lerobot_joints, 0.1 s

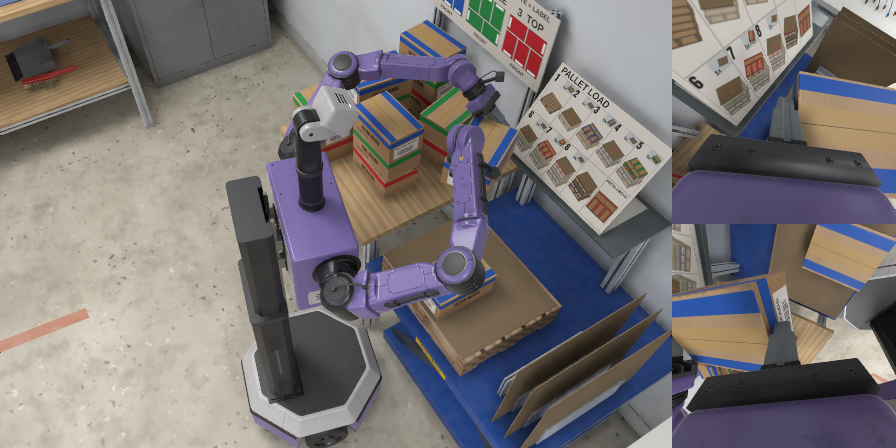R joints 119 22 91 92 77 101 88, 490 24 413, 24 23 -94, -68 -65 -33, 0. L joints 120 48 69 81 116 55 -40, 670 176 412, 51 -61 -61, -75 -66 3, 0. Torso joints 684. Base. Camera -124 -975 1705, 14 58 -80, 97 -26 -2
{"right_j1.pos": 119.3, "right_j2.pos": 22.0, "right_j3.pos": 90.9, "right_j4.pos": 91.7, "right_j5.pos": 77.3, "right_j6.pos": 100.7, "right_j7.pos": 87.6, "right_grip.pos": 0, "left_j1.pos": 120.4, "left_j2.pos": 48.0, "left_j3.pos": 69.2, "left_j4.pos": 80.7, "left_j5.pos": 116.3, "left_j6.pos": 55.1, "left_j7.pos": -40.3, "left_grip.pos": 0, "t1.pos": 683.5, "forward.pos": 0.0, "left.pos": 0.0, "turn_left.pos": 0.0}

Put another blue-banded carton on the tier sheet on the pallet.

{"right_j1.pos": 119.2, "right_j2.pos": 22.4, "right_j3.pos": 91.9, "right_j4.pos": 92.4, "right_j5.pos": 76.6, "right_j6.pos": 98.9, "right_j7.pos": 89.0, "right_grip.pos": 0, "left_j1.pos": 121.4, "left_j2.pos": 48.3, "left_j3.pos": 69.3, "left_j4.pos": 82.5, "left_j5.pos": 116.3, "left_j6.pos": 55.0, "left_j7.pos": -38.9, "left_grip.pos": 1, "t1.pos": 684.3, "forward.pos": 0.0, "left.pos": 0.0, "turn_left.pos": -1.5}
